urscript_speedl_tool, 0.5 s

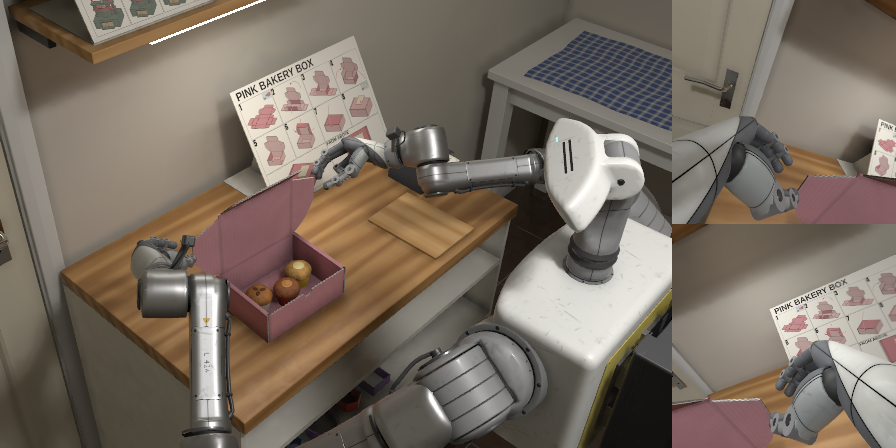R 7 998 1406, -75 54 -37, -45 0 89, 30, tips 15 28 134, 25 73 135, 7 74 135, -11 43 71. L -257 997 1146, 39 55 74, 89 0 -46, 29, tips 15 -28 134, 26 -74 135, 7 -74 135, -10 -43 71. Base. Camera 2040, 2 62 78, 100 -3 0

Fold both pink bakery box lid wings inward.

speedl(in_tool([0.018, -0.013, 0.056, -0.16, 0.00, 0.10]), a=5) # right
rq_move(200) # right
set_thumb([0.001, 0.015, -0.002]) # right
set_index([0.000, -0.008, -0.001]) # right
set_middle([0.001, -0.008, -0.001]) # right
set_ring([0.000, 0.001, -0.002]) # right
speedl(in_tool([0.019, 0.016, 0.056, 0.16, 0.00, -0.10]), a=5) # left
rq_move(201) # left
set_thumb([0.001, -0.015, -0.003]) # left
set_index([-0.001, 0.009, -0.001]) # left
set_middle([0.000, 0.007, -0.002]) # left
set_ring([0.000, 0.000, 0.000]) # left
set_base([0.000, 0.000, 0.000])
